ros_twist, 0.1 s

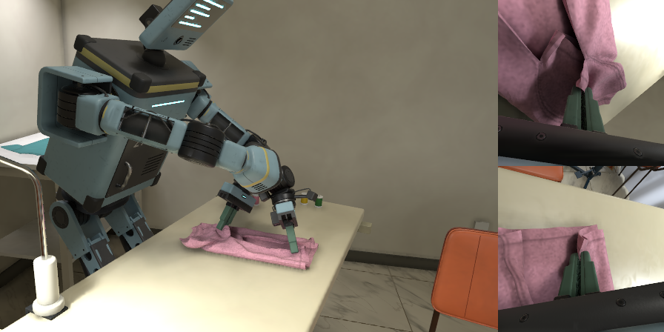R 600 -44 787, 44 -49 -76, 11 -80 58, 2. L 374 -37 801, -22 -53 -82, -40 -72 57, 3. Base. Camera 857 -1044 1303, -36 89 -27, 92 39 5

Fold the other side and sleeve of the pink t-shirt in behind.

right_twist: {linear: {x: 0.000, y: 0.000, z: 0.000}, angular: {x: 0.00, y: 0.00, z: 0.00}}
right_gripper: {position: 0.000}
left_twist: {linear: {x: 0.000, y: 0.000, z: 0.000}, angular: {x: 0.00, y: 0.00, z: 0.00}}
left_gripper: {position: 0.000}
cmd_vel: {linear: {x: 0.000, y: 0.000}, angular: {z: 0.00}}
